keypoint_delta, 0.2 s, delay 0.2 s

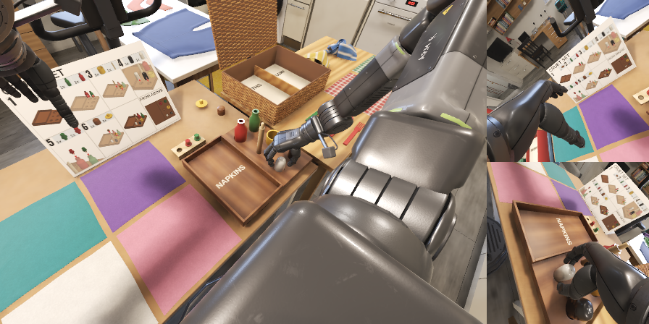R 139 553 411, 0 100 0, -99 0 10, 43, tips 15 18 125, 23 75 126, 7 76 125, -10 40 66, -21 39 59. L -339 266 322, 0 100 -1, 72 -1 -70, 96, tips 15 12 123, 21 -106 124, 4 -106 125, -13 -107 122, -28 -104 102. Base. Head -46 52. Camera 610, 2 80 60, 100 -3 0

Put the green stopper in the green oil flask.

R492443496495499497505499501t500500500i500500500m500500500r500500500l500501500 L499500500 B500500500
